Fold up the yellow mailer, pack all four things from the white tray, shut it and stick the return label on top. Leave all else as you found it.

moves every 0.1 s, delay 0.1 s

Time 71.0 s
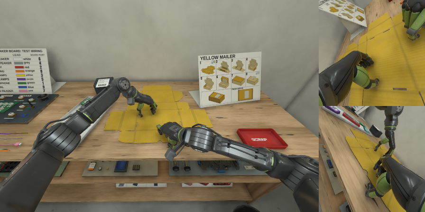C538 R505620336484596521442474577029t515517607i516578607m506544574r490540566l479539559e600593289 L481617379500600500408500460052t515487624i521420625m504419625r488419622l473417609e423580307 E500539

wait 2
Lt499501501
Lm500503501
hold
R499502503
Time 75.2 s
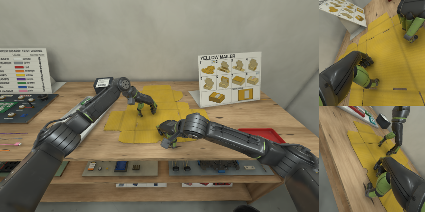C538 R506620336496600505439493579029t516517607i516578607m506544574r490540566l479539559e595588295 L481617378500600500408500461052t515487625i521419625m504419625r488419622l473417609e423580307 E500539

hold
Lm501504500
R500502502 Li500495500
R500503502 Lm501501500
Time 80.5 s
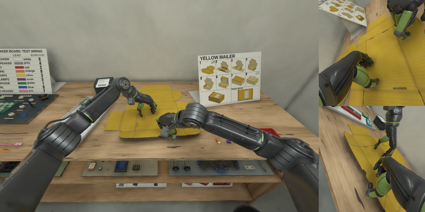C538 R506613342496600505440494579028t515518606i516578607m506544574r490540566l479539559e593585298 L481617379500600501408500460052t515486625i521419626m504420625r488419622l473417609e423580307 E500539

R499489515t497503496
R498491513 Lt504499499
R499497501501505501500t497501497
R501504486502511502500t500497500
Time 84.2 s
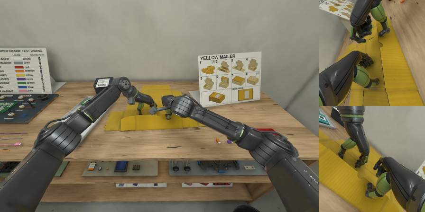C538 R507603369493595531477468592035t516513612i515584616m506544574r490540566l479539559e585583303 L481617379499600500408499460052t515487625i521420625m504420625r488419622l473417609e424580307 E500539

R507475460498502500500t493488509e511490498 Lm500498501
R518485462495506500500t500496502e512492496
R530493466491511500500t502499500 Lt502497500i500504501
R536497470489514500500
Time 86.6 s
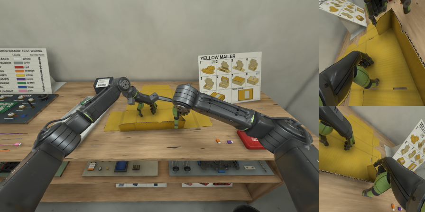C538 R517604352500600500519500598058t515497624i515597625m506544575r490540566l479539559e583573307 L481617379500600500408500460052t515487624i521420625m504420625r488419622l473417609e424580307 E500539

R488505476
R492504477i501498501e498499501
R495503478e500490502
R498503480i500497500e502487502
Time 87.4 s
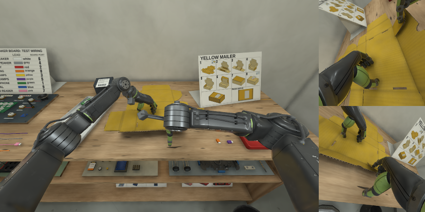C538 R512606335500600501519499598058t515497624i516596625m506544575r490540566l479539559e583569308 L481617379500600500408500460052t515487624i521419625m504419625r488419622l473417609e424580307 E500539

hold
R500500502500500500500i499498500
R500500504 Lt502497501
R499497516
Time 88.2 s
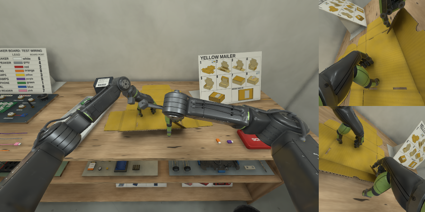C538 R512604346500600500519500598057t515497624i515595625m506544575r490540566l479539559e582567308 L481616379499600500408500460052t515486625i521419625m504419625r488419622l473417609e424580307 E500539

R501497534 Lt502497500i501504501
R502494531i500501500
R505490526t501504501
R508480517e501486501
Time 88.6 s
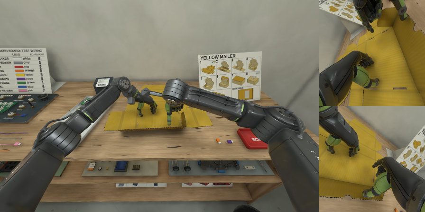C538 R513601360500600500519500598058t515496624i515596625m506544575r490540566l479539559e579565310 L481616379500600500408500460052t515486625i521420626m504419625r488419622l473417609e424580307 E500539

R510473508t500501500e507481499
R508481503e505489499
R503494501
Lt502498500
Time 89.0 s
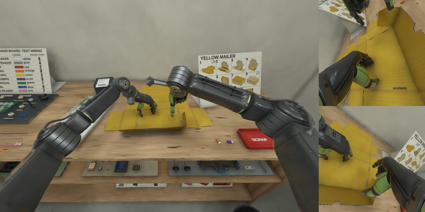C538 R516593363500600500519500598057t515498624i515596625m506544575r490540566l479539559e580560310 L481617379500600500408500460052t515486625i521420626m504419625r488419622l473417609e424580307 E500539

Li501504500
Lm499499501
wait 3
Lm499498501
R501500503499501500500t500505500i500495500
R513503515498506501500t501509496i500488490
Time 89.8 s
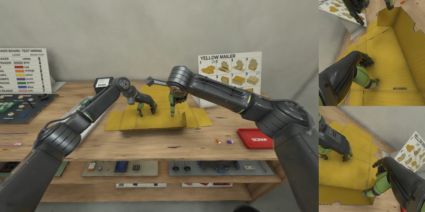C538 R516593363500600500520500598057t515498624i515596625m506544575r490540566l479539559e580560310 L481617379500600500408500460052t515487624i521420625m504420625r488419622l473417609e424580307 E500539

R527506528496513501500t500512489i500488489
R533509534496516501500t501513483i501489483 Li501504500
R531512534496516502500t500507489i500497493 Lt501497500
R529517534497516502500t500504492i500497494 Li501503500m500497501
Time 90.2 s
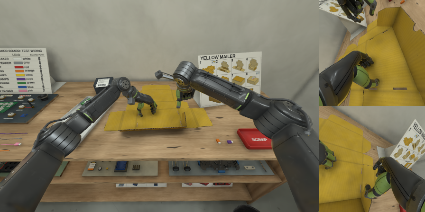C538 R527596375498600495538506592033t516513612i516579611m506544575r490540566l479539559e580560310 L481617379500600500408500460052t515487624i521420625m504420625r488419622l473417609e424580307 E500539

R527523534498517501500t499503498i500498500m500500499
R525527534499517500500t500501498i500499498m500500499
R523528532499515500500t500504500i500496499r500500499
R515529526500511500500t500500499i500500499m500500501r500500501
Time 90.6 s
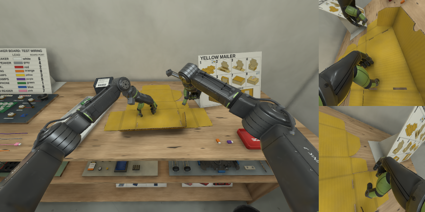C538 R538606389494599492559510580029t516516607i516577609m506544574r490540566l479539559e573563311 L481617379500600500408500460052t515487624i521420625m504420625r488419622l473417609e424580307 E500539

R507530519501506500500m500500501r500500501 Lt501496500
R502528512
R500522506t500499500
R499512502
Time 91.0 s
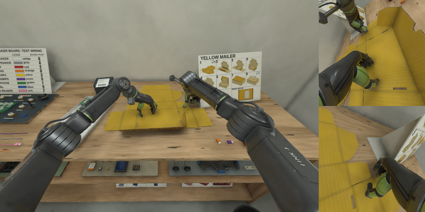C538 R542618396493599492566511575029t516517607i516577608m506544575r490540567l479539559e563567313 L481617378500600500408500460052t515487624i521420625m504420625r488419622l473417609e424580307 E500539

R499504501r500500499
R499500501500500500500
hold
hold
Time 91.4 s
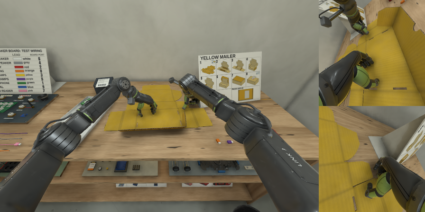C538 R542620396493599492566510575029t516516607i516577608m506544575r490540566l479539559e562568312 L481617378500600500408500460052t515487624i521420625m504420625r488419622l473417609e424580307 E500539

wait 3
R500500500 Lm499497502
Li500503501
hold
hold
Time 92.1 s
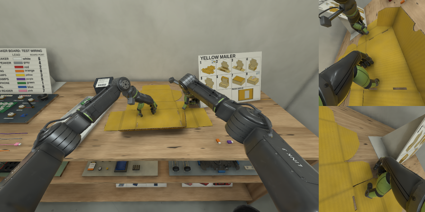C538 R542620396493599492566510575029t516516607i516577608m506544575r490540566l479539559e563568313 L481617378500600500408500460052t515487624i521420625m504420625r488419622l473417609e424580307 E500539

R500501501
R500503501
R500504500 Li501503500m500497501
R500504500
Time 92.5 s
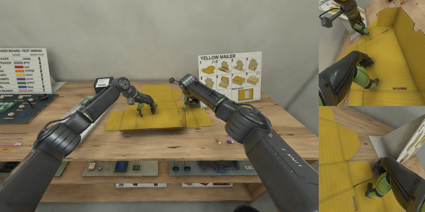C538 R542621396493599492566510575029t516516607i516577608m506544575r490540566l479539559e563569313 L481617378501600500408501460052t515487624i521420626m504420625r488419622l473417609e423580307 E500539

R500504501
R500505501
R500500501i500501500
hold
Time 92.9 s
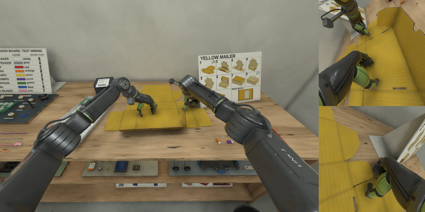C538 R542622396493600493566510575029t516516607i516577607m506544575r490540566l479539559e563569313 L481617379500600500408500460052t515487624i521420625m504419625r488419622l473417609e424580307 E500539

hold
hold
hold
Lm500497501
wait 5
R498500500 Lt502496501
R497500500
R496500501
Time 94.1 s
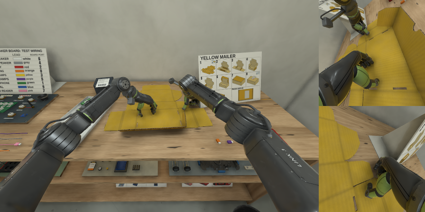C538 R541621396493599492566510575030t516516607i516578607m506544575r490540566l479539559e562569312 L481617378500600500408500460052t515486624i521420625m504419625r488419622l473417609e424580307 E500539

R497501501 Li501503500
R496500501
R496500501
R496500501 Lt501497500m500498502
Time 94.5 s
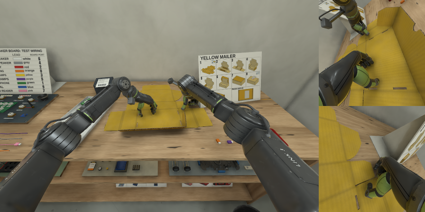C538 R540621396493599492566510575030t516516607i516578607m506544575r490540566l479539559e561569313 L481617378499600500408499460052t515486625i521420625m504419625r488419622l473417609e424580307 E500539

R497500500
R496500500
R496500501
R500500501500500500500i500498500
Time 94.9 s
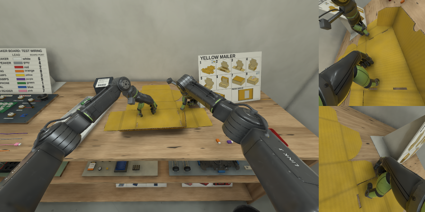C538 R539621396493599492566510575031t516516607i516580608m506544575r490540566l479539559e560569313 L481617379499600500408500460052t515487625i521420625m504420625r488419622l473417609e424580307 E500539

Ri500497500 Lm500497502
Lt501496500
Lt501497499
Ri500497499
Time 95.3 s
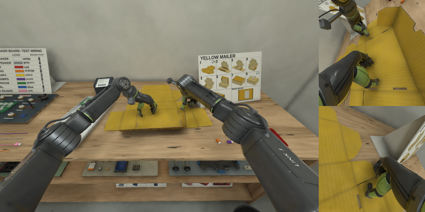C538 R539621396493599493566510574030t516516607i516579608m506544575r490540566l479539559e560569313 L481617379499600500408500460052t515487625i521420625m504420625r488419622l473417609e424580307 E500539

Lm500496502
Lt501496500i501502501
R497500500500499500500
R494500500
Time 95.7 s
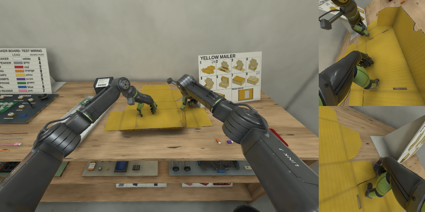C538 R539621396493599493566510574030t516516607i516579608m506544575r490540566l479539559e560569313 L481617379500600501408501460052t515487624i521420625m504420625r488419622l473417609e423580306 E500539

R493498501i501496499 Lt501496500
R494495501 Lm500496501
R493489501i501494499
R492484501
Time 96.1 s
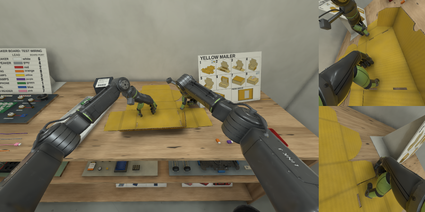C538 R538620396493600492566510574031t516516607i516580608m506544575r490540566l479539559e560569313 L481617379501600501408501460052t515487624i521420626m504420625r488419622l473417609e423580306 E500539

R489481501i501493498 Lt501495500
R486481501
R483482501
R481485501 Li500501500
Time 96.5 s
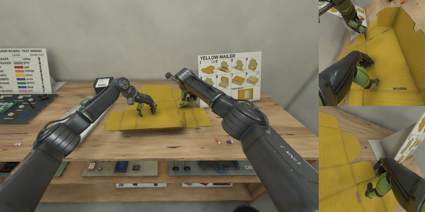C538 R536612396493600493566510574030t516516607i516579607m506544575r490540566l479539559e559565313 L481617379501600501408501460052t515487624i521420626m504420625r488419622l473417609e423580307 E500539

R495494501i501494500 Lt501495501m500496501
R513505502 Li500502500
R520522502i500498501
R515534502i499503501 Lt501497500
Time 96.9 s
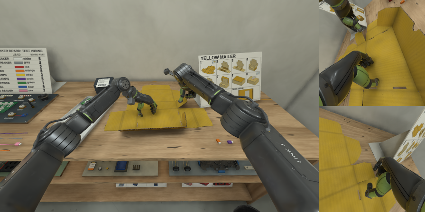C538 R537610397493600493566510575027t516516607i517573606m506544575r490540566l479539559e560565313 L481617378500600500408500460052t515485625i521419625m504418625r488419622l473417609e424580307 E500539

R507532501i499505501 Lt501498500
R501519500 Li500503500m500498501
R499507500i499503500
Ri500502500
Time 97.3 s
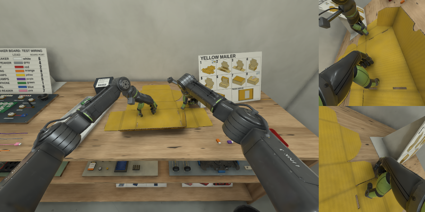C538 R540621396493599492565510575029t516516607i516577607m506544575r490540566l479539559e561569313 L481617378500600500408500460052t515486625i521419625m504419625r488419622l473417609e424580307 E500539

R500502501
Li501503501
Lt501498500m500498502
R499502501i499502501 Li501504501
R498501500
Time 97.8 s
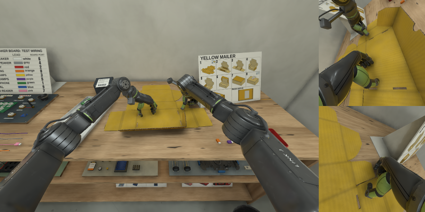C538 R539621397493600493565510575029t516516607i516577607m506544575r490540566l479539559e561570313 L481617379500600500408500460052t515487624i521420626m504420625r488419622l473417609e424580307 E500539

R497501500i499503502
R496502501
R496502501
R496502500i500501501
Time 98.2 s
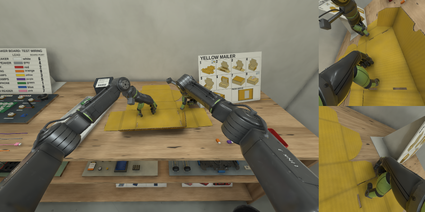C538 R538621396494600493566509575030t516516607i516579608m506544575r490540566l479539559e560570313 L481617379500600501408501460052t515487624i521420626m504420626r488419622l473417609e424580307 E500539

Ri500500501
R498503501 Li501502500m500497501
Ri500499501
R500501501500500500500i500499501
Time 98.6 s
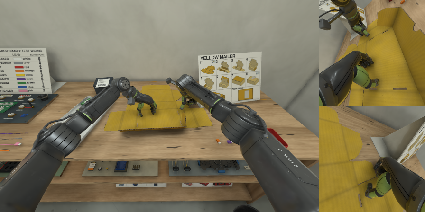C538 R538621396494600493566509575030t516516607i516579608m506544575r490540566l479539559e560570313 L481617379500600501408501460052t515487624i521420626m504420625r488419622l473417609e423580307 E500539

hold
Ri500499500
Ri500499500
R499502500
Ri500499500
R500502501499499501500
R504501501i500499500
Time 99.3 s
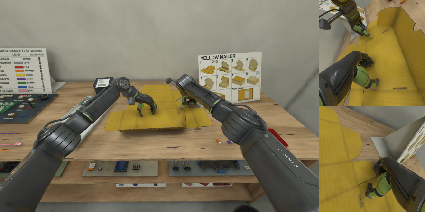C538 R538621396494600494566509575030t516516607i516578608m506544575r490540566l479539559e560570313 L481617379500600500408500460052t515487624i521420625m504419625r488419622l473417609e424580307 E500539

R507500501
R506500501 Li500503500
hold
Ri500501500
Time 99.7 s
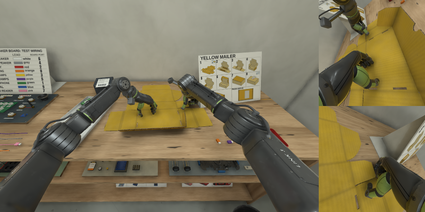C538 R540621396493599493565510575029t516516607i516577608m506544575r490540566l479539559e562570312 L481617378500600500408500460052t515487624i521420625m504420625r488419622l473417609e424580307 E500539

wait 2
R500502501
R500503501 Lm501497501
R500504500
R500504500
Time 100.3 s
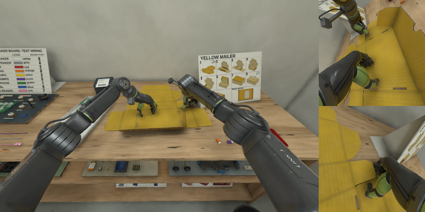C538 R540621396493599493565510575030t516516607i516578608m506544575r490540566l479539559e562570312 L481617378500600500408500460052t515487624i521420625m504420625r488419622l473417609e424580307 E500539

R500500501
hold
hold
hold
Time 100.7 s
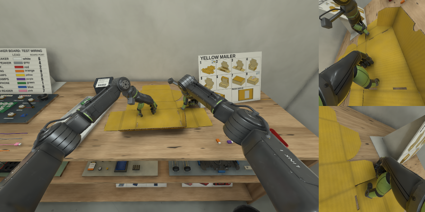C538 R540621396493599493565510575030t516516607i516578608m506544575r490540566l479539559e562570312 L481617378500600500408500460052t515487624i521420625m504419625r488419622l473417609e424580307 E500539

hold
hold
R500501500
Lt501498501
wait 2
Lm500498502
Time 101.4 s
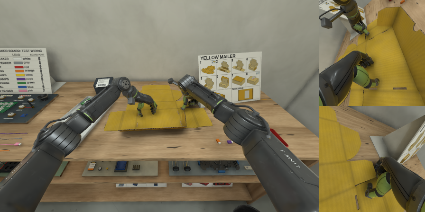C538 R540621396493599493565510575030t516516607i516578608m506544575r490540566l479539559e562570312 L481617378499600500408500460052t515486625i521420625m504419625r488419622l473417609e424580307 E500539

hold
Li500502501
Lt501498500
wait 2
R499501500
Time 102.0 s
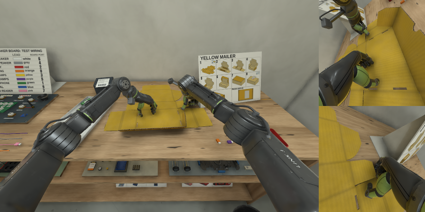C538 R540621396493599493565510575030t516516607i516578608m506544575r490540566l479539559e562570312 L481617379500600500408500460052t515487625i521420626m504420626r488419622l473417609e424580307 E500539

R498501500 Lm500497501
R497501500 Lt501498499
R496501501
R496501501 Li501501500
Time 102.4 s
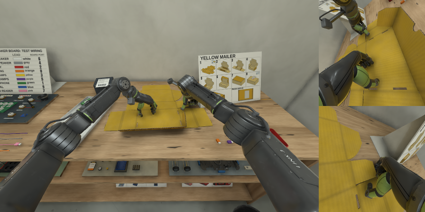C538 R539621396493600493565510575030t516516607i516578607m506544575r490540566l479539559e561570312 L481617379501600500408501460052t515487624i521420626m504420625r488419622l473417609e423580307 E500539

R496501501 Lt501498500
R496501501
R496501501
R497501500
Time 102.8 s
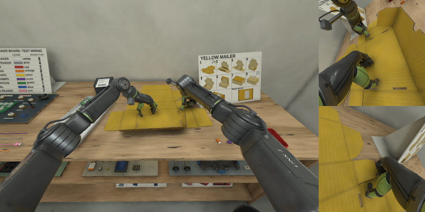C538 R538621396493600493565510575030t516516607i516578608m506544575r490540566l479539559e560570313 L481617379501600500408501460052t515487624i521420625m504419625r488419622l473417609e423580307 E500539

R496501500i500499500 Lt501498501
R496501501
R500500501
R501501501
